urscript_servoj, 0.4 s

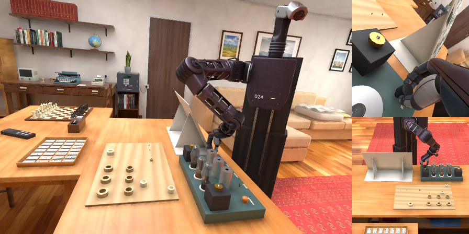R joints 93 26 -137 125 92 -77 -137, 281 -176 880, 0 1 -100, -63 -78 -1, 20, tips 14 22 105, 20 55 106, 5 54 106, -8 33 55, -18 33 50. Torso joints 725. Base. Camera 1074 27 1259, -85 -44 -28, -48 88 8
servoj([1.6274, 0.4599, -2.3947, 2.1839, 1.6115, -1.3375, -2.3963])
rq_move(192)
set_thumb([0.014, 0.022, 0.105])
set_index([0.020, 0.055, 0.106])
set_middle([0.005, 0.054, 0.106])
set_ring([-0.008, 0.033, 0.055])
set_little([-0.018, 0.033, 0.050])
set_torso([0.725])
set_base([0.000, 0.000, 0.0000])

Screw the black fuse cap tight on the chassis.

servoj([1.6349, 0.5408, -2.3793, 2.1196, 1.7531, -1.2570, -2.2923])
rq_move(249)
set_thumb([0.015, 0.047, 0.096])
set_index([0.018, 0.044, 0.102])
set_middle([0.005, 0.044, 0.100])
set_ring([-0.008, 0.033, 0.052])
set_little([-0.017, 0.033, 0.047])
set_base([0.000, 0.000, -0.0002])
